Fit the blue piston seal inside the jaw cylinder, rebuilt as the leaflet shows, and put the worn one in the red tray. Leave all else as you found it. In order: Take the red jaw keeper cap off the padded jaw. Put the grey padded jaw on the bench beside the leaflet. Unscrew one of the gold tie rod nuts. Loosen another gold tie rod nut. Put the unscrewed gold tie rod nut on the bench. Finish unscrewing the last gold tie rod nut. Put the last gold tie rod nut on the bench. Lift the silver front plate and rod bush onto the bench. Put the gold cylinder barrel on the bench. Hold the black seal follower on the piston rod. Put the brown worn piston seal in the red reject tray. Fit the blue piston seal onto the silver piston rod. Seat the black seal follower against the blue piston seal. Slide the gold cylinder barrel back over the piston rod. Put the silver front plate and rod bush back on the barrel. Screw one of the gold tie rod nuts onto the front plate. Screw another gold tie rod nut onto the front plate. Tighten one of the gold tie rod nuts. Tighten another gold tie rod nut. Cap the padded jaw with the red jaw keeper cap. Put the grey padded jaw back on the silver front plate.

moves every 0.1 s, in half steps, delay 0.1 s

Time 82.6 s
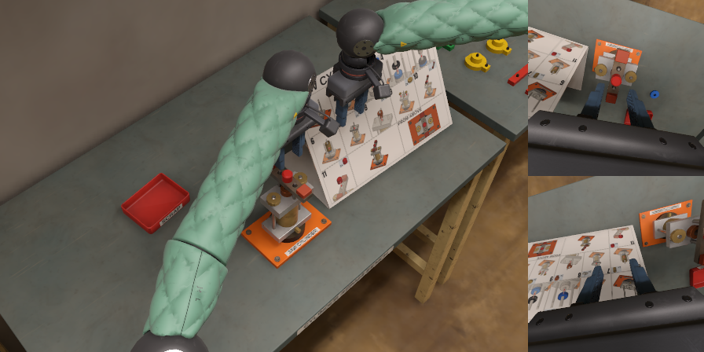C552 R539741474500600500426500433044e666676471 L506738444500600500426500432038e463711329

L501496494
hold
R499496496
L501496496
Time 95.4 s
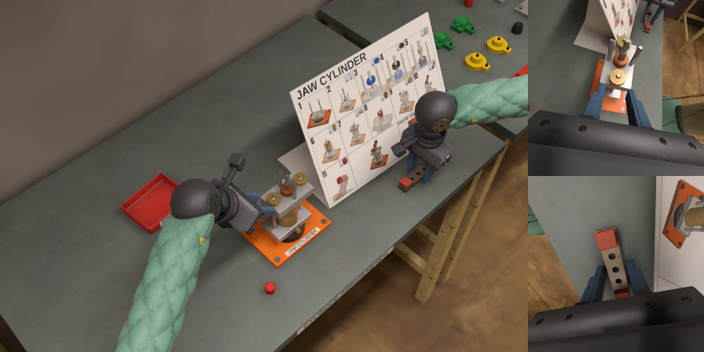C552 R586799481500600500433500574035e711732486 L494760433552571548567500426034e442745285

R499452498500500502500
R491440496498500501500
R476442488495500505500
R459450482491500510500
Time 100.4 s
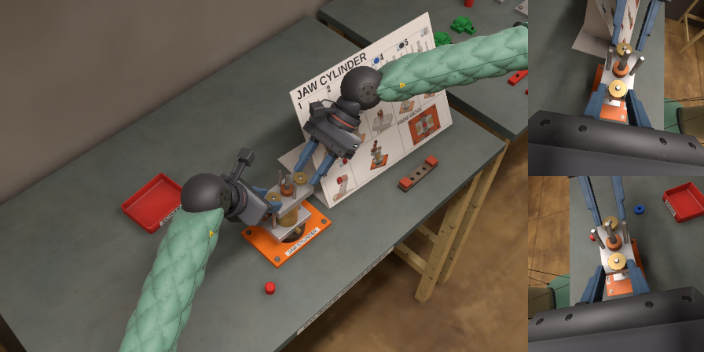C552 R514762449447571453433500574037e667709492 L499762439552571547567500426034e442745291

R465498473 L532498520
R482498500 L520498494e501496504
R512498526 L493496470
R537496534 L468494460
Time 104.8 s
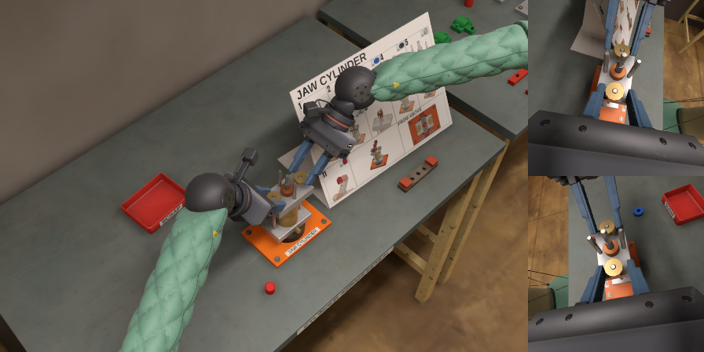C552 R513761452448571452433500574035e667709492 L499761437552571548568500426034e442745290

R491496469 L509496525e504502536
R464500461 L533500535e506502551
R465500473 L533498518e504502534
R482498498 L518498492e501504506
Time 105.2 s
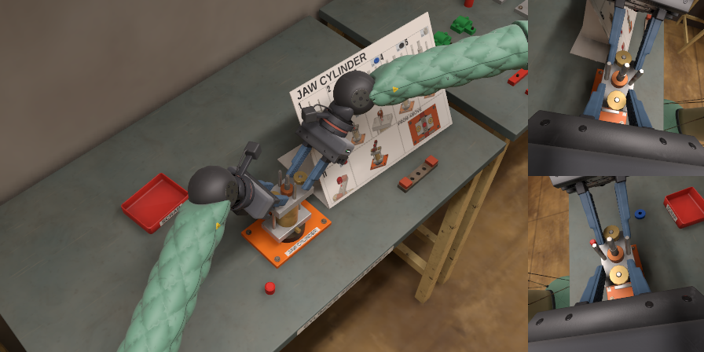C552 R510761447448571453433500574036e665707491 L502761441552571547567500426034e443744294

R511496523 L493496470e496512483
R537496534 L470496460e493516468
R537496519 L469496474e496514483
R520496492 L484496500
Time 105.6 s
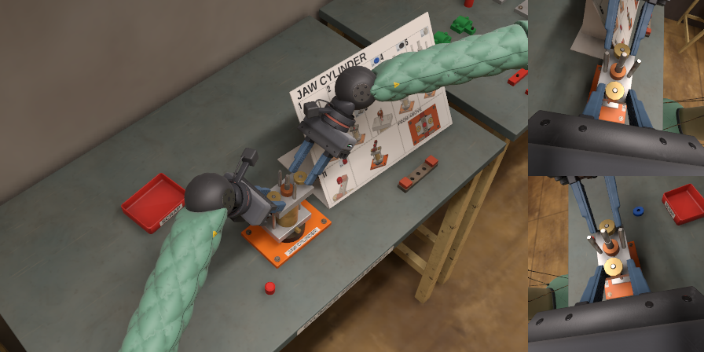C552 R513761452448571452433500574035e667709492 L499761437552571548568500426034e442744290

R491496469 L509496525
R464498461 L533498535
R465498473e446494504 L534498520
R482498498 L520498494
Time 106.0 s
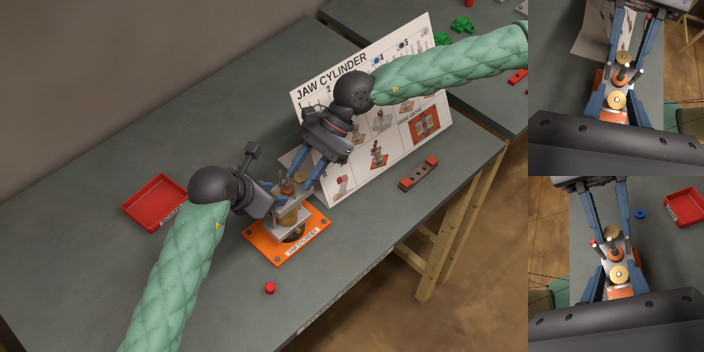C552 R509761446448571453433500574035e663706491 L502761441552571547567500426034e443743295

R513498524 L493498470
R537496534 L468496460
R538496521 L468496472
R522496495 L482496498
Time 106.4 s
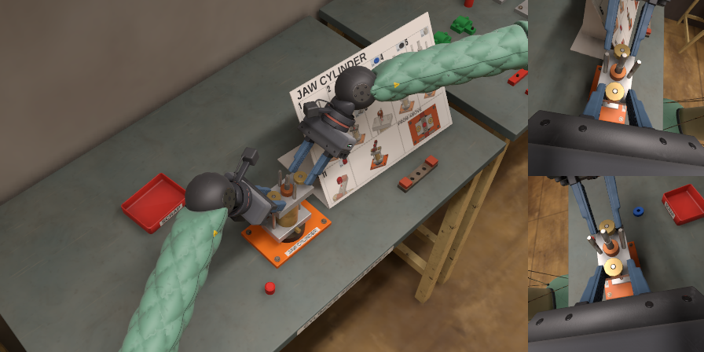C552 R514761452448571452433500574035e669710492 L498761437552571548568500426034e442745289

R489498469 L509496523e504498534
R465498459 L533498535
R466498471 L534498520
R482498498 L520498494
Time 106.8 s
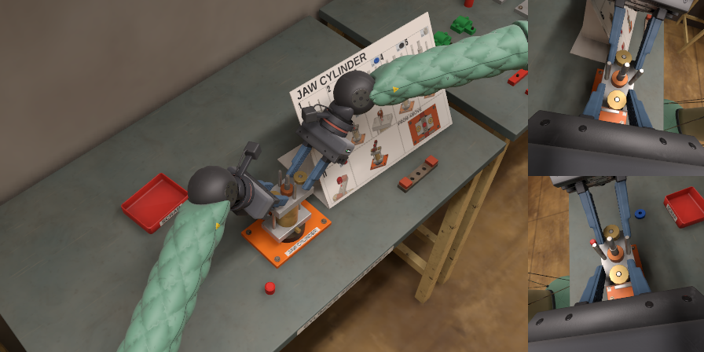C552 R510761447448571453433500574035e663706491 L502761442552571547567500426034e443743295

R510498525 L493496470
R535496533 L468496460
R537496519 L468496472
R520496494e507514506 L482496500
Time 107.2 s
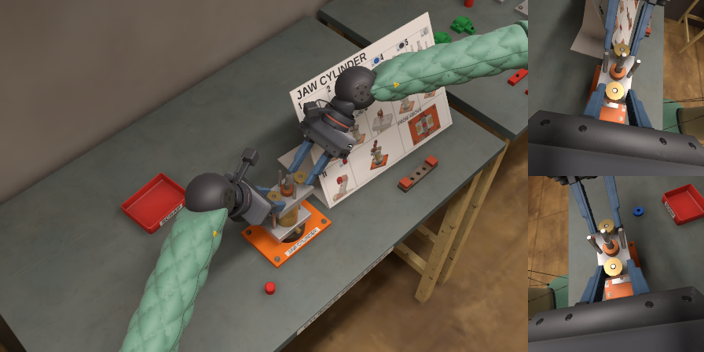C552 R514761452448571452433500574035e669709492 L498761436552571548568500426034e442745289

R491496469e470498503 L510498525
R466498461 L535500535
R465498473 L533498518
R480498497 L517498490
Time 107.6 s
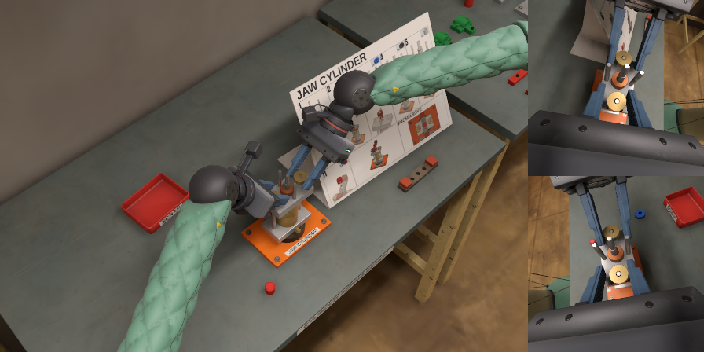C552 R510761447448571453433500574035e663707491 L502761442552571547567500426034e443744295

R511498523 L491496467e496508481
R535498533 L468496460e494512466
R532496522 L475496474e496514483
R514496501 L493496496e500506508
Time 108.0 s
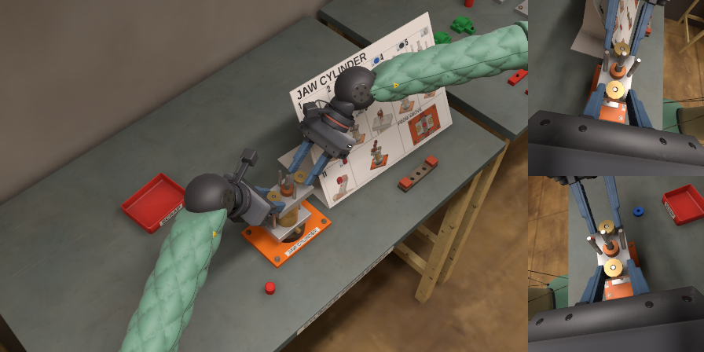C552 R514761452448571452433500574035e668710492 L498761436552571548568500426034e442744289

R495494485 L508494510e502504525
R484492480 L515492514e503502530
R487494485 L512494509
R496496493
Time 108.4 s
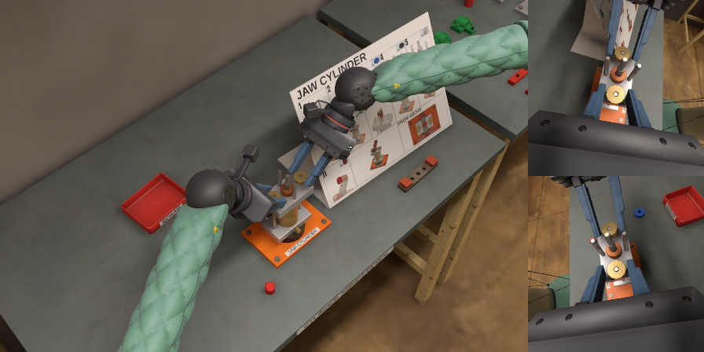C552 R512761449448571452433500574035e666709492 L500761439552571547567500426034e443743291

hold
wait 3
L499498496
hold
L499496496
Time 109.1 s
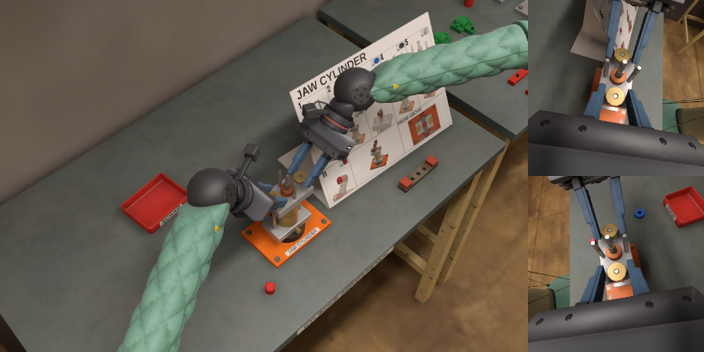C552 R512761449448571452433500574035e665708492 L500761439552571548567500426034e443743292

hold
hold
R501498496500500500465 L500498498500500500466
hold
hold
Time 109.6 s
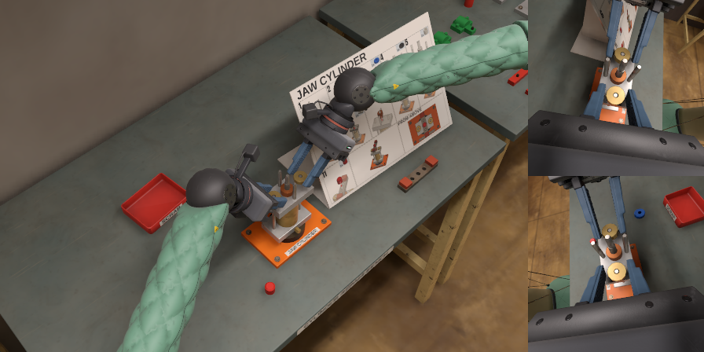C552 R512761449448571452433500574029e666708492 L500761439552571547567500426034e443743292

hold
R501494496 L501492496
R501478496 L501476496
R503458497 L501460496
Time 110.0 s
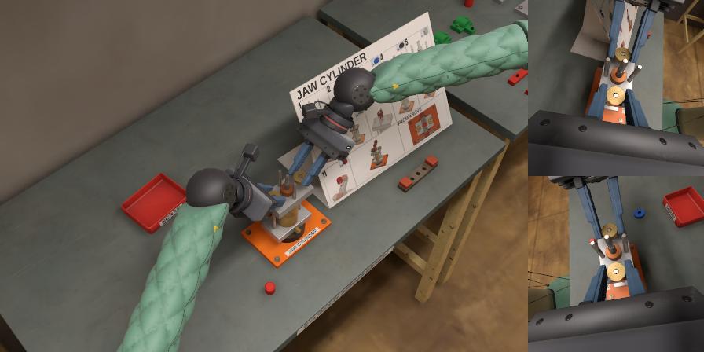C552 R512761449448571452433500574028e666708492 L500760439552571547567500426028e443743292

R507440496 L497452493
R515432495 L491452486
R537448492 L480470473
R553486494 L465494465
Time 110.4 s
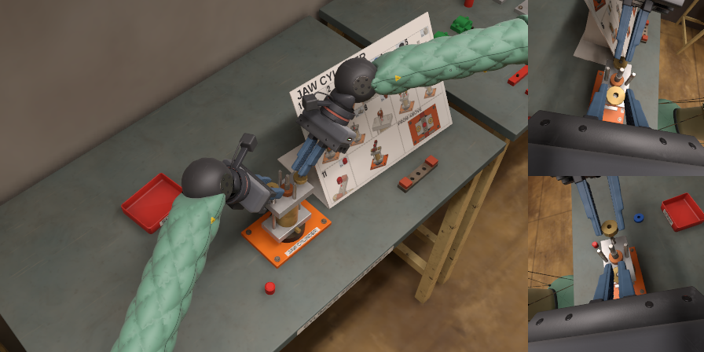C552 R512752449448571453433500574000e668705490 L499752438552571547567500426028e443739291

R496500499500500500500 L500500502
R471500501
hold
hold
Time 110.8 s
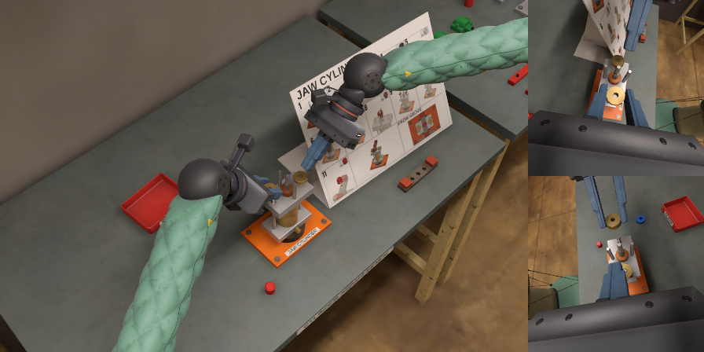C552 R515751448448571453433500574000e669705490 L498751437552571547567500426028e443740291

L506492493
R503494495500500500540
R500498498500500500540
R498500500500500500540
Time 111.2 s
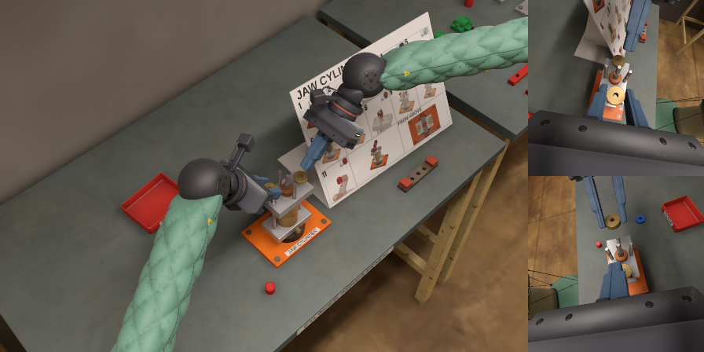C552 R515750448448571453433500574000e669705490 L498751437552571548567500426028e443740290

R499498498500500500538
hold
hold
hold
